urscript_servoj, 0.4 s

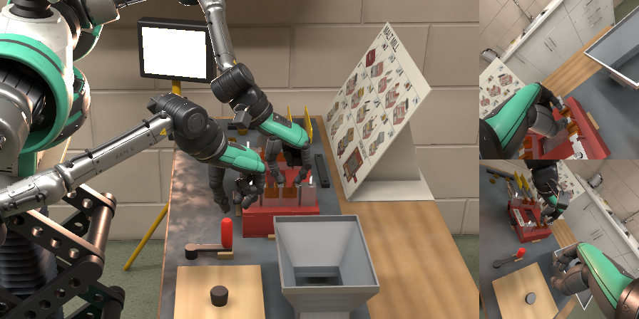R joints -26 82 43 132 89 -63 3, 414 -270 203, 0 0 -100, 82 57 0, 18, tips 15 31 124, 23 63 125, 6 64 125, -10 40 66, -21 39 60. L joints 116 10 -114 97 63 -65 95, 527 -74 132, 3 0 -100, -100 6 -3, 8, tips 15 -30 123, 16 -63 124, 6 -44 72, -10 -41 64, -21 -40 58. Torso joints 215. Base. Camera 385 -1299 858, 3 87 -49, 100 -4 0
servoj([-0.4475, 1.4337, 0.7446, 2.3059, 1.5460, -1.1008, 0.0525]) # right
rq_move(208) # right
set_thumb([0.015, 0.031, 0.124]) # right
set_index([0.023, 0.063, 0.125]) # right
set_middle([0.006, 0.064, 0.125]) # right
set_ring([-0.010, 0.040, 0.066]) # right
set_little([-0.021, 0.039, 0.060]) # right
servoj([2.0219, 0.1696, -1.9967, 1.6889, 1.0955, -1.1314, 1.6558]) # left
rq_move(233) # left
set_thumb([0.015, -0.030, 0.123]) # left
set_index([0.016, -0.063, 0.124]) # left
set_middle([0.006, -0.044, 0.072]) # left
set_ring([-0.010, -0.041, 0.064]) # left
set_little([-0.021, -0.040, 0.058]) # left
set_torso([0.215])
set_base([0.000, 0.000, 0.0000])

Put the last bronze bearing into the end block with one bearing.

rq_move(206) # right
set_little([-0.022, 0.039, 0.060]) # right
servoj([2.0214, 0.1695, -1.9980, 1.6880, 1.0928, -1.1311, 1.6566]) # left
rq_move(210) # left
set_thumb([0.015, -0.024, 0.125]) # left
set_index([0.015, -0.069, 0.125]) # left
set_middle([0.006, -0.044, 0.073]) # left
set_ring([-0.010, -0.041, 0.065]) # left
set_little([-0.021, -0.040, 0.059]) # left
